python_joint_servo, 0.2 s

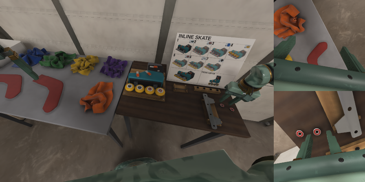R joints 99 94 -110 100 -117 83 -162, 357 -551 850, 0 1 -100, 57 82 1, 35. L joints 146 66 -116 118 155 -120 117, 397 320 1109, 0 0 -100, -45 89 0, 110. Torso joints 289. Base. Camera 159 -12 1316, 60 -10 -80, -16 -99 0
right.servo_j([1.728, 1.638, -1.914, 1.747, -2.046, 1.452, -2.832])
right.gripper.move(0.035)
left.servo_j([2.546, 1.154, -2.020, 2.051, 2.705, -2.103, 2.042])
left.gripper.move(0.110)
torso.move(0.289)
base.move(0.000, 0.000, 0.000)

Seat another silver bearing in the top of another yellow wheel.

right.servo_j([1.695, 1.623, -1.941, 1.713, -2.030, 1.380, -2.810])
left.servo_j([2.547, 1.155, -2.020, 2.053, 2.706, -2.104, 2.043])
